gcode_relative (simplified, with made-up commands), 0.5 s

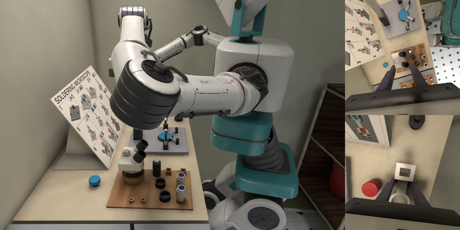R 513 -232 16, -1 0 -100, 35 -94 -1, 54. L 330 260 238, 0 0 -100, -98 -18 0, 50. Base. Camera 50 805 535, 27 -86 -43, -95 -32 3

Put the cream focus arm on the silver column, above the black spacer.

T1 G91 G1 X-0.2 Y0.7 Z7.7 A0.0 B0.0 C0.0 S0.0
